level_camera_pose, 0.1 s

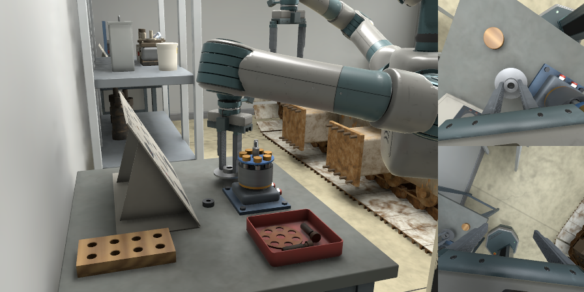R 254 137 1562, 0 100 0, 82 0 58, 128. L 28 421 1143, -1 100 0, 81 0 -59, 38. Base. Camera 470, 0 30 95, 100 1 0
R564534641500600500582500558128 L507605536499600500581500441038 B500500500

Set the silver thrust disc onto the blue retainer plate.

L507592535499600500581500441027
